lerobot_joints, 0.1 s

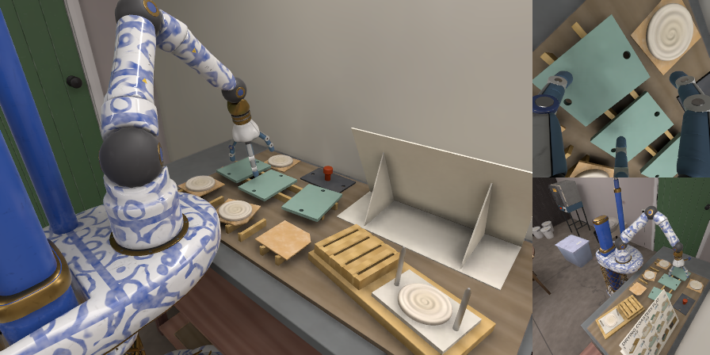R joints -56 44 -41 107 43 32 60, 528 189 868, 23 0 -97, 36 -93 9, 142, tips 0 -80 147, 69 40 147, -69 40 147. Torso joints 538. Base. Camera -169 -596 1360, 61 64 -47, 71 -71 -4
{"j1.pos": -55.8, "j2.pos": 43.8, "j3.pos": -40.9, "j4.pos": 106.5, "j5.pos": 42.6, "j6.pos": 32.0, "j7.pos": 59.6, "grip.pos": 100, "thumb_x.pos": 0.0, "thumb_y.pos": -79.7, "thumb_z.pos": 146.8, "index_x.pos": 68.9, "index_y.pos": 39.8, "index_z.pos": 146.7, "middle_x.pos": -68.7, "middle_y.pos": 39.6, "middle_z.pos": 146.8, "t1.pos": 537.8, "forward.pos": 0.0, "left.pos": 0.0, "turn_left.pos": 0.0}

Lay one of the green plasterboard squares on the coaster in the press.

{"j1.pos": -55.9, "j2.pos": 48.7, "j3.pos": -39.9, "j4.pos": 99.0, "j5.pos": 41.3, "j6.pos": 33.4, "j7.pos": 60.4, "grip.pos": 100, "thumb_x.pos": 0.0, "thumb_y.pos": -78.9, "thumb_z.pos": 146.8, "index_x.pos": 68.7, "index_y.pos": 39.8, "index_z.pos": 146.8, "middle_x.pos": -68.6, "middle_y.pos": 39.7, "middle_z.pos": 146.9, "t1.pos": 537.8, "forward.pos": 0.1, "left.pos": -0.1, "turn_left.pos": 0.0}
